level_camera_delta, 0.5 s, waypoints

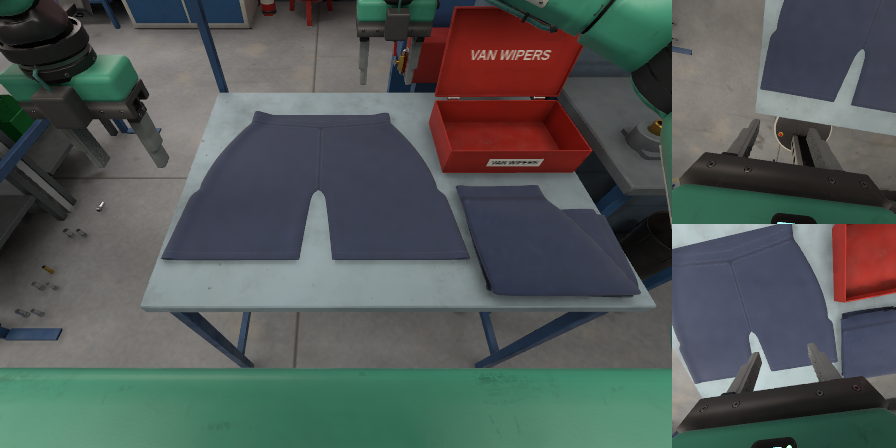R 88 298 524, 0 100 0, 100 0 0, 68. L -271 284 305, 0 100 0, 100 0 0, 69. Base. Head 0 55. Camera 569, 0 82 57, 100 0 0

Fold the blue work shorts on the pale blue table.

R446580326500500500478 L510571668501500500477 B500500500
